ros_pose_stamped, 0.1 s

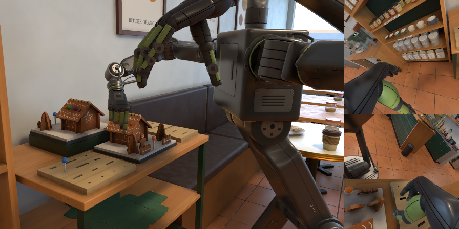R 415 -243 932, 1 -5 -100, -20 98 -5, 23, tips 15 21 125, 15 74 126, 6 43 74, -10 41 65, -21 39 60. L 307 399 1188, 0 0 -100, -100 0 0, 96, tips 15 12 123, 21 -106 124, 4 -106 125, -13 -107 122, -28 -104 102. Base. Camera 382 860 1236, -14 -97 -22, -99 13 2
right_pose: {position: {x: 0.4149, y: -0.2434, z: 0.9322}, orientation: {x: -0.100, y: 0.995, z: -0.024, w: 0.002}}
right_gripper: {position: 0.0230}
right_thumb: {thumb_x: 0.0153, thumb_y: 0.0205, thumb_z: 0.1247}
right_index: {index_x: 0.0151, index_y: 0.0736, index_z: 0.1257}
right_middle: {middle_x: 0.0064, middle_y: 0.0434, middle_z: 0.0742}
right_ring: {ring_x: -0.0097, ring_y: 0.0410, ring_z: 0.0649}
right_little: {little_x: -0.0210, little_y: 0.0392, little_z: 0.0596}
left_pose: {position: {x: 0.3070, y: 0.3994, z: 1.1880}, orientation: {x: 0.707, y: -0.707, z: -0.001, w: 0.001}}
left_gripper: {position: 0.0960}
left_thumb: {thumb_x: 0.0151, thumb_y: 0.0120, thumb_z: 0.1231}
left_index: {index_x: 0.0211, index_y: -0.1057, index_z: 0.1242}
left_middle: {middle_x: 0.0040, middle_y: -0.1062, middle_z: 0.1253}
left_ring: {ring_x: -0.0125, ring_y: -0.1069, ring_z: 0.1215}
left_little: {little_x: -0.0281, little_y: -0.1044, little_z: 0.1022}
base: {forward: 0.0000, left: 0.0000, turn_left: 0.000}

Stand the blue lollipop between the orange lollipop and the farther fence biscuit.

right_pose: {position: {x: 0.4698, y: -0.2135, z: 0.9337}, orientation: {x: -0.044, y: 0.999, z: -0.018, w: 0.000}}
right_thumb: {thumb_x: 0.0154, thumb_y: 0.0202, thumb_z: 0.1249}
right_index: {index_x: 0.0158, index_y: 0.0735, index_z: 0.1256}
right_middle: {middle_x: 0.0063, middle_y: 0.0433, middle_z: 0.0743}
right_ring: {ring_x: -0.0097, ring_y: 0.0400, ring_z: 0.0659}
right_little: {little_x: -0.0210, little_y: 0.0393, little_z: 0.0591}
left_pose: {position: {x: 0.3068, y: 0.3995, z: 1.1876}, orientation: {x: 0.707, y: -0.707, z: -0.001, w: 0.000}}
base: {forward: 0.0002, left: -0.0001, turn_left: 0.000}
